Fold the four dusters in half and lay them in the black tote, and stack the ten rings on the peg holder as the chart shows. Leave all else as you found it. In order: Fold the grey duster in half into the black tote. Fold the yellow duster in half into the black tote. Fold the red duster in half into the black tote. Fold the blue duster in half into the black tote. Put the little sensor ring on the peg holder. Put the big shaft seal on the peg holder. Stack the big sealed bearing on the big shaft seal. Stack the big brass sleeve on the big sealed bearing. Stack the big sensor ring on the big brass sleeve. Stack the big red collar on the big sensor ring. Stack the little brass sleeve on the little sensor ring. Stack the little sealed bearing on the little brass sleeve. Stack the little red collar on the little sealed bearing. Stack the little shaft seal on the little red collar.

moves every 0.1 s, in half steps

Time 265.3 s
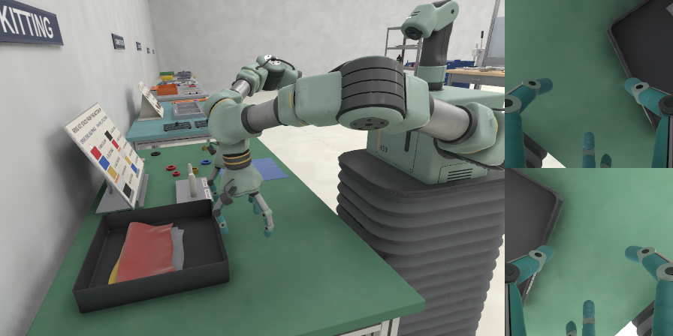C521 R483598448510599502597490522103t500440647i552530646m448530647e511521506 L492598406511599502403511478103t500559647i551470646m448470647e543520367

hold
hold
B498497500
B495491500
B491483500
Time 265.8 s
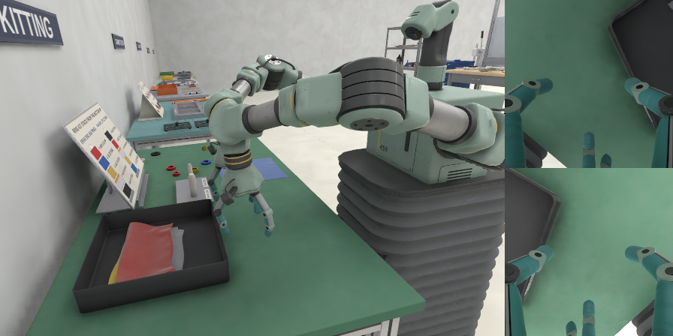C521 R483598449510599503597490522103t500440647i552530646m448530647e511521508 L492598408511599503403511478103t500559647i551470646m448470647e543520369

B488476501
B484470501
B480464500
B477459500
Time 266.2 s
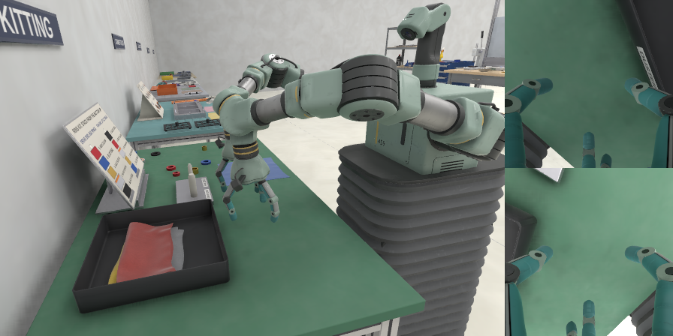C521 R487598465510599503597490522103t500440647i552530646m448530647e515521522 L497598424511599502403511478103t500559647i551470646m448470647e547520382

B475454501
B473449501
B471445501
B469442501
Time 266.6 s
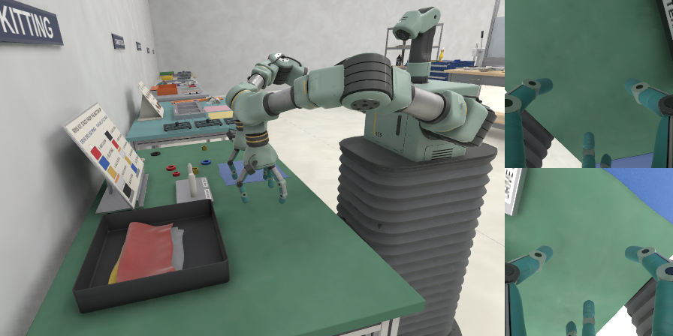C521 R494598489510599503597490523103t500440647i552530646m448530647e521521544 L504598448511599502403511477103t500559647i551470646m448470647e554520405

B467439501
B466437501
B465436501
B465436500
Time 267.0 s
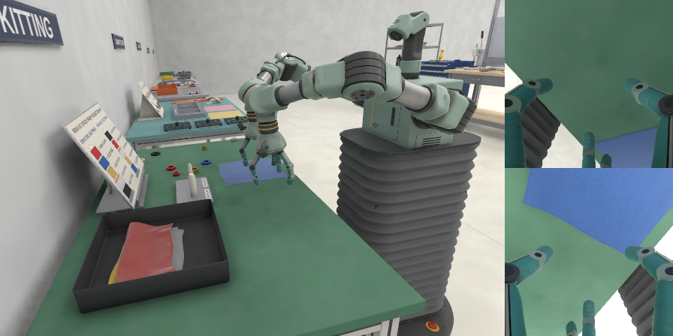C521 R503598519510599503597490523103t500440647i552530646m448530647e529521573 L512598478511599502403511477103t500559647i551470646m448470647e562520435

B466437501
B467438501
B467440501
R502498499 B469443501
